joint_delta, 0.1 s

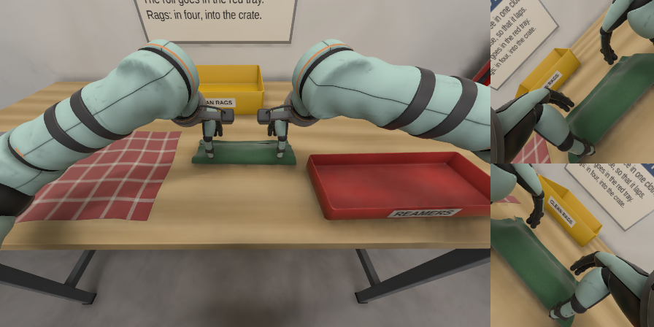R joints 112 58 -65 105 97 -97 100, 621 -70 47, 1 7 -100, 100 9 2, 68, tips 12 -1 105, 18 79 105, 3 80 105. L joints 99 50 -46 105 97 -116 103, 620 71 47, 1 -8 -100, -100 8 -1, 68, tips 13 1 104, 18 -79 105, 4 -79 105. Torso joints 72. Base. Head 0 22. Camera 292 0 305, 71 0 -71, 0 -100 0

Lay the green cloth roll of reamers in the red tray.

R496499498503494503503496t500503500i500498500m500499500 L495498498503493503502493t500494500i500502500m500502500 B500500500
